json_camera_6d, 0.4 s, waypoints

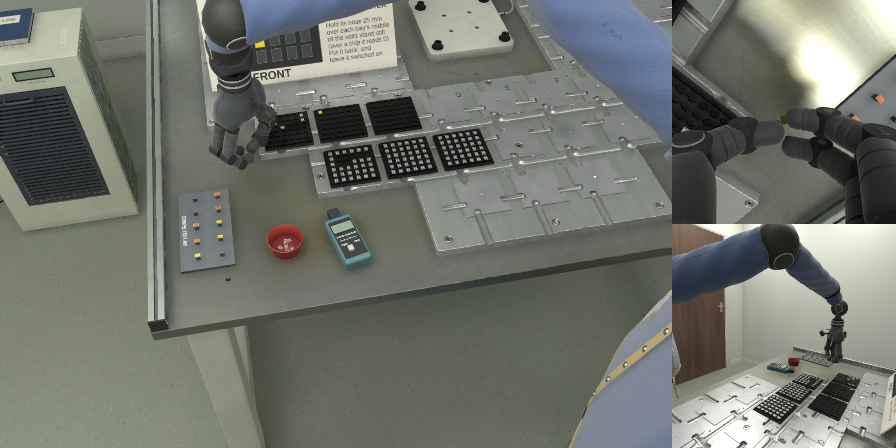R -172 -137 1394, 3 63 77, -65 60 -46, 0, tips 0 -11 159, 15 10 161, -15 9 160. Base. Camera 1046, -3 -63 -77
{"arm": {"position": [-0.172, -0.137, 1.394], "rotation": [0.756, 0.492, -0.432, -0.654, 0.598, -0.463], "gripper": 0.000, "thumb": [0.000, -0.011, 0.159], "index": [0.015, 0.010, 0.161], "middle": [-0.015, 0.009, 0.160]}, "base": [0.000, 0.000, 0.000]}

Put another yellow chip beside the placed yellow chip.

{"arm": {"position": [-0.095, -0.199, 1.440], "rotation": [0.354, 0.712, -0.606, -0.935, 0.292, -0.203], "gripper": 0.000, "thumb": [0.000, -0.010, 0.158], "index": [0.015, 0.008, 0.160], "middle": [-0.015, 0.009, 0.160]}, "base": [0.000, 0.000, 0.000]}
